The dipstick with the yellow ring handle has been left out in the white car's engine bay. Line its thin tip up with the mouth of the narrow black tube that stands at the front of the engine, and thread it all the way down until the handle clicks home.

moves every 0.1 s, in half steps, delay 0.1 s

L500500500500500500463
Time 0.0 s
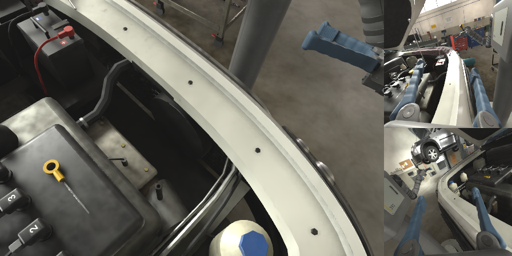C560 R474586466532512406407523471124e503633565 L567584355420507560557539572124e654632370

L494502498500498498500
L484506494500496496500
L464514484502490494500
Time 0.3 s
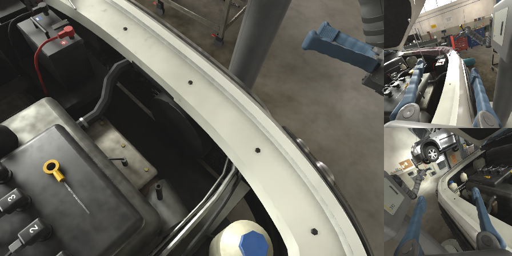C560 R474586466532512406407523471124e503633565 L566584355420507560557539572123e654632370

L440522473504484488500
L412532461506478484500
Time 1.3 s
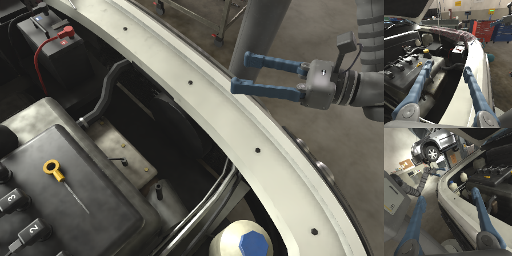C560 R474586466532512406407523471124e503633565 L526600337409527531537519591087e639631357

L373550440508464474500
L373550440508462476500
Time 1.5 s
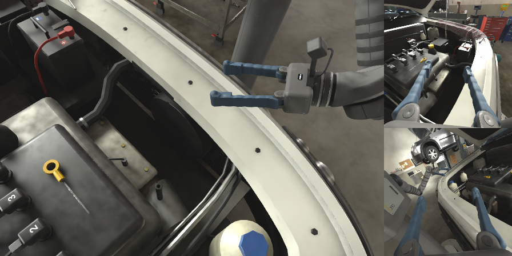C560 R474586466532512406407523471124e503633565 L516604333409533524529514595087e633629352

L371550440506462476500e401486457
L371552440506462474500e388486463
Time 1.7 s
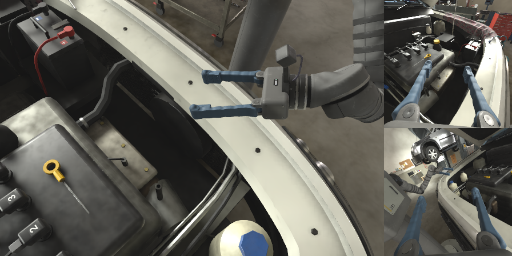C560 R474586466532512406407523471124e503633565 L506608328409539516521510597087e626628349

L371550442506464474500e378484466
L373550442508464474500e374480472
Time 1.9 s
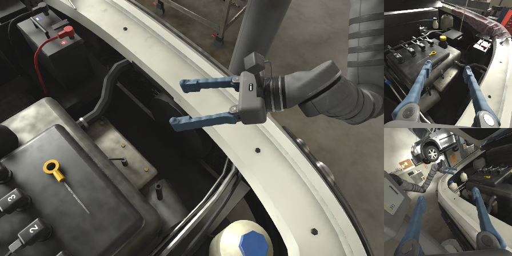C560 R474586466532512406407523471124e503633565 L496612323411545508512507599087e616627346

L375548442506464476500e370478480
L375550444506464474500e368470484
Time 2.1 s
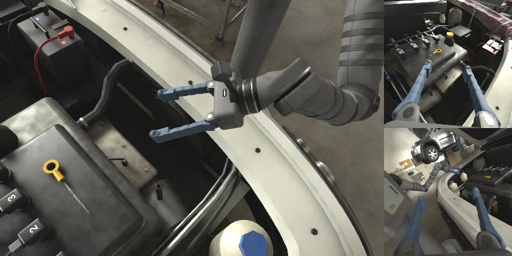C560 R474586466532512406407523471124e503633565 L486616319414551501503504600087e606625344

L375550444506464474500e374450478
L379552446506466476500e384432473
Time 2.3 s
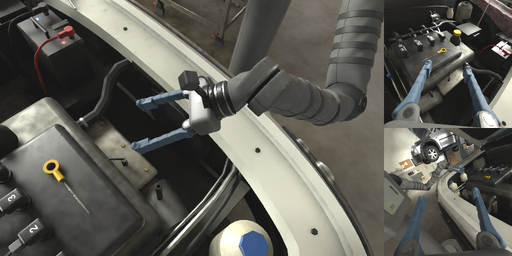C560 R474586466532512406407523471124e503633565 L476620315418557494494502600087e596622342

L385556445506468476500e394420471
L397562445506470478500e402420477
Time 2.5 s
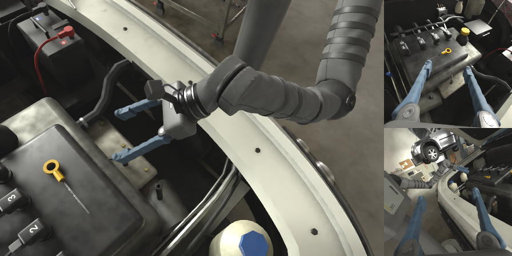C560 R474586466532512406407523471124e503633565 L466624310423562489486500599087e587616340

L409568443504472480500e406422485
L419576443504474482500e410428495
